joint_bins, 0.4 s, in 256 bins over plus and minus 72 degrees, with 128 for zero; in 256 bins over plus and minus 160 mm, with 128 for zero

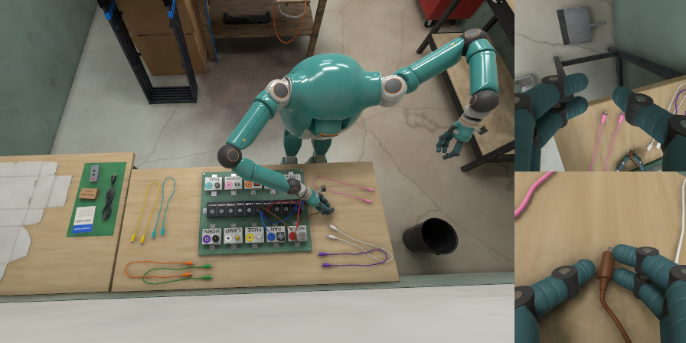R joints 93 61 -98 115 -143 9 -81, 466 1 838, 26 77 -58, 90 3 44, 15, tips 0 -13 142, 12 19 146, -12 18 147. L joints 96 139 -64 133 115 -72 -169, 317 431 1064, 33 -1 -94, 93 -16 33, 21, tips 0 19 146, 12 -18 147, -12 -18 147. Torso joints 433. Base. Camera 730 -334 1951, -38 1 -93, 4 100 -1

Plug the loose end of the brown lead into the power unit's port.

128 128 128 128 128 128 128 27 128 128 128 128 123 128 128 129 128 128 128 128 128 128 128 128 42 128 128 128 128 128 128 128 128 128 128 128 128 128
